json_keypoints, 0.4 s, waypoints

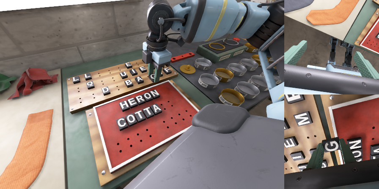R 478 -313 876, 1 -1 -100, -98 19 -1, 37. L 378 210 1134, 0 0 -100, 0 -100 0, 110. Base. Head -38 48. Camera 216 -48 1172, 53 -41 -74, -61 -79 0
{"right": {"points": [476.9, -311.7, 995.8, 505.9, -318.2, 876.1, 450.2, -307.1, 875.5]}, "left": {"points": [377.9, 210.1, 1254.0, 377.9, 144.7, 1134.2, 377.9, 274.7, 1133.8]}, "base": [0.0, 0.0, 0.000], "head": [-0.662, 0.838]}

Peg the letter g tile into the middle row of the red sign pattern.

{"right": {"points": [392.0, -274.3, 994.9, 414.9, -279.1, 874.9, 369.0, -270.0, 875.0]}, "left": {"points": [377.8, 210.1, 1253.9, 377.8, 144.8, 1134.1, 377.8, 274.8, 1133.8]}, "base": [-0.2, -0.1, 0.000]}
